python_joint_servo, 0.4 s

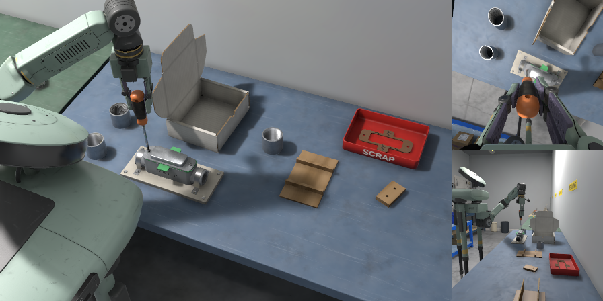R joints -75 116 54 108 52 112 -72, 570 70 241, 0 0 -100, 39 -92 0, 31. Torso joints 590. Base. Camera -342 -640 1249, 61 32 -72, 43 -90 -5
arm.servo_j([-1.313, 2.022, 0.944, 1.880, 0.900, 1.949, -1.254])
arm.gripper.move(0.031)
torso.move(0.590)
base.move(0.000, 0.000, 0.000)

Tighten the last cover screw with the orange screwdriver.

arm.servo_j([-1.314, 2.031, 0.954, 1.870, 0.894, 1.944, -2.143])
arm.gripper.move(0.000)
